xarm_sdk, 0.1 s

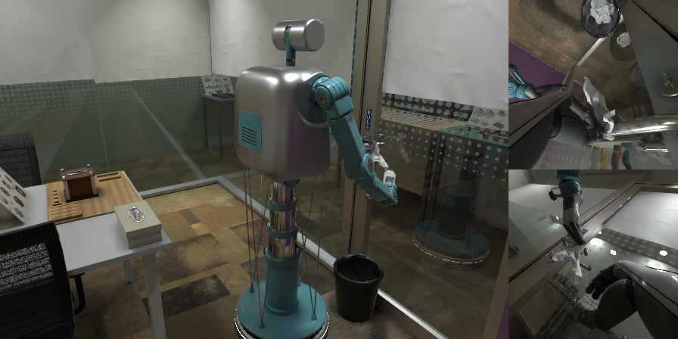R 526 -143 862, 72 48 -50, 42 27 87, 30, tips 15 24 124, 24 69 126, 7 70 125. L 569 19 1009, 97 -24 3, 12 56 82, 0, tips 14 -43 124, 22 -52 126, 4 -52 126. Base. Camera -865 -1213 1517, 48 81 -34, 86 -52 -2
right.set_servo_cartesian([526.1, -143.3, 861.6, 120.0, -0.2, 123.5])
right.set_gripper_position(266)
right.move_thumb(15.0, 24.5, 124.5)
right.move_index(24.1, 69.4, 125.7)
right.move_middle(6.8, 69.7, 125.1)
left.set_servo_cartesian([569.0, 18.8, 1009.2, 88.2, 34.9, 75.1])
left.set_gripper_position(0)
left.move_thumb(13.9, -43.3, 124.3)
left.move_index(21.8, -51.9, 125.9)
left.move_middle(4.4, -51.7, 126.4)
base.move(0.0, 0.0, 0.0)

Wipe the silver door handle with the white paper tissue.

right.set_servo_cartesian([526.7, -143.6, 861.3, 120.0, -0.2, 123.5])
right.set_gripper_position(268)
right.move_thumb(15.1, 24.3, 124.5)
left.set_servo_cartesian([571.3, 19.2, 1009.9, 87.9, 34.8, 75.0])
left.move_thumb(15.9, -56.3, 119.4)
left.move_index(19.8, -41.9, 121.9)
left.move_middle(4.7, -46.5, 124.0)
base.move(0.0, 0.1, 0.0)
